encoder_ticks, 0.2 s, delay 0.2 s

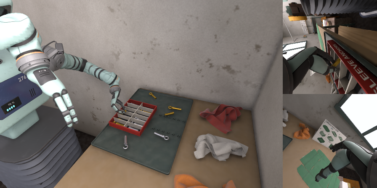R joints 140 57 -97 115 -119 109 -107, 437 -98 1183, 0 0 -100, 89 -45 0, 81, tips 13 -10 103, 18 89 104, 3 90 105. L joints -16 58 2 122 109 -48 -101, 373 303 850, 74 -10 -67, 13 99 -1, 6, tips 12 -27 105, 20 -47 105, 5 -46 105. Torso joints 243. Camera 734 -326 1439, -30 77 -56, 94 34 -4
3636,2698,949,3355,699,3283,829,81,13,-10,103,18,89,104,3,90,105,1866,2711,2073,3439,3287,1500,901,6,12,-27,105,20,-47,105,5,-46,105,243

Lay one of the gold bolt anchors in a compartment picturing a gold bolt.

3636,2698,949,3355,699,3283,829,81,13,-10,103,18,89,104,3,90,105,1866,2711,2073,3439,3287,1500,902,12,12,-24,105,20,-50,105,5,-49,106,243
